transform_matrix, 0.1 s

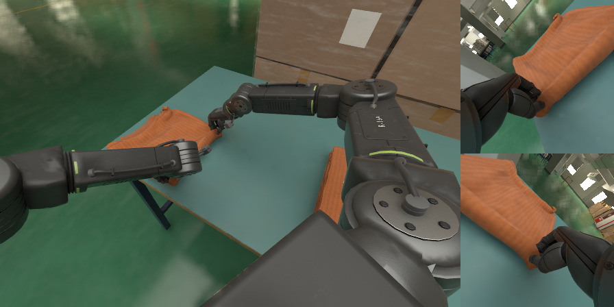R 583 -315 39, 2 1 -100, 92 38 2, 1, tips 16 36 102, 17 51 106, 3 47 105, -10 43 102, -23 44 92. L 493 -98 40, 2 0 -100, -94 -33 -2, 0, tips 15 -37 102, 19 -51 106, 3 -49 104, -11 -45 103, -23 -46 92. Base. Head -35 50. Camera 118 -47 557, 52 -37 -77, -57 -82 0
right matrix: -0.381 0.924 0.017 0.583 0.924 0.381 0.006 -0.315 -0.001 0.018 -1.000 0.039; gripper: 0.001; thumb: 0.016 0.036 0.102; index: 0.017 0.051 0.106; middle: 0.003 0.047 0.105; ring: -0.010 0.043 0.102; little: -0.023 0.044 0.092
left matrix: 0.332 -0.943 0.015 0.493 -0.943 -0.332 0.004 -0.098 0.001 -0.016 -1.000 0.040; gripper: 0.000; thumb: 0.015 -0.037 0.102; index: 0.019 -0.051 0.106; middle: 0.003 -0.049 0.104; ring: -0.011 -0.045 0.103; little: -0.023 -0.046 0.092
base: 0.000 0.000 0.000
head: -0.610 0.874

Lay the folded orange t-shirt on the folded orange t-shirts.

right matrix: -0.365 0.930 0.045 0.587 0.931 0.365 0.018 -0.313 0.000 0.049 -0.999 0.074; gripper: 0.000; thumb: 0.018 0.065 0.084; index: 0.017 0.028 0.096; middle: 0.004 0.037 0.100; little: -0.023 0.045 0.092
left matrix: 0.310 -0.950 0.042 0.497 -0.951 -0.310 0.013 -0.096 0.001 -0.044 -0.999 0.074; thumb: 0.018 -0.065 0.085; index: 0.017 -0.029 0.096; middle: 0.004 -0.040 0.100; ring: -0.011 -0.044 0.103
